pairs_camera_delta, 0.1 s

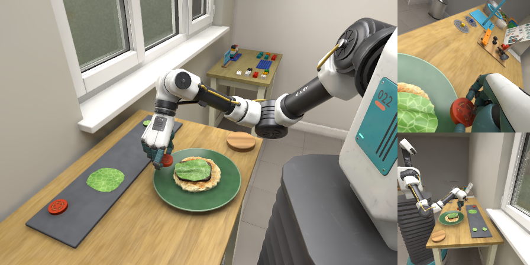R -99 85 746, -2 82 57, -28 54 -79, 26, tips 16 19 107, 16 75 108, 6 44 72, -10 40 63, -21 39 57. Base. Camera 582, 2 -82 -57

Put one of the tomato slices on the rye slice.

position x=+41 y=-1 z=+19 rotation rx=+0.0 ry=-2.6 rz=-2.4 grip=-2 thumb thumb_x=+0 thumb_y=+1 thumb_z=+0 index index_x=+0 index_y=-1 index_z=+0 middle middle_x=+0 middle_y=+0 middle_z=-1 ring ring_x=+0 ring_y=+0 ring_z=+0 little little_x=+1 little_y=+0 little_z=+0 | base forward=+0 left=+0 turn_left=+0.0
